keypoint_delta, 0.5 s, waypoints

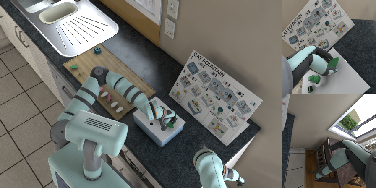R 303 985 337, 0 100 0, 100 0 -7, 81, tips 13 -10 103, 18 89 104, 3 90 105. L 139 1163 679, 4 100 -8, -77 -1 -63, 23, tips 14 -20 104, 21 -56 105, 6 -56 105. Base. Camera 1269, 0 80 59, 100 0 0

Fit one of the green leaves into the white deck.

R500500500 L499502500510501510488501492t502481494i497511497m499508497 B500500500
